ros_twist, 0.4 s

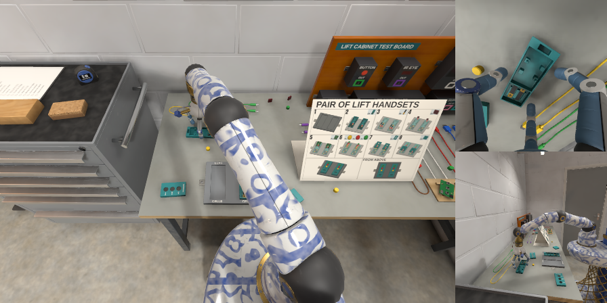R 633 259 32, -1 1 -100, 100 -3 -1, 87, tips 0 -52 147, 44 26 146, -45 26 147. Base. Camera 12 151 726, 58 0 -82, 0 -100 0

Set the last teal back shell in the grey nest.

twist: {linear: {x: -0.002, y: -0.001, z: -0.029}, angular: {x: 0.00, y: 0.00, z: 0.00}}
gripper: {position: 0.069}
thumb: {thumb_x: 0.000, thumb_y: 0.024, thumb_z: -0.007}
index: {index_x: -0.023, index_y: -0.013, index_z: -0.009}
middle: {middle_x: 0.022, middle_y: -0.013, middle_z: -0.008}
cmd_vel: {linear: {x: 0.000, y: 0.000}, angular: {z: 0.000}}
